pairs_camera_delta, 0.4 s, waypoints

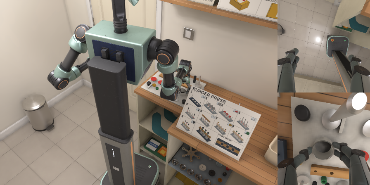R 328 -14 1751, 4 75 66, -90 -26 34, 51, tips 0 -37 145, 12 30 146, -12 31 146. L -260 -64 1708, 3 75 66, 90 26 -34, 126, tips 0 75 145, 12 -74 147, -12 -74 147. Base. Camera 1203, -3 -75 -66

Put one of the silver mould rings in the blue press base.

R: position x=+19 y=-4 z=-68 rotation rx=+0.8 ry=+10.3 rz=+9.2 grip=-14 thumb thumb_x=+0 thumb_y=+12 thumb_z=-2 index index_x=+0 index_y=-8 index_z=-1 middle middle_x=+0 middle_y=-9 middle_z=-2 | L: position x=+0 y=+0 z=+0 rotation rx=+0.1 ry=+0.1 rz=-0.1 | base forward=+0 left=+1 turn_left=+0.0
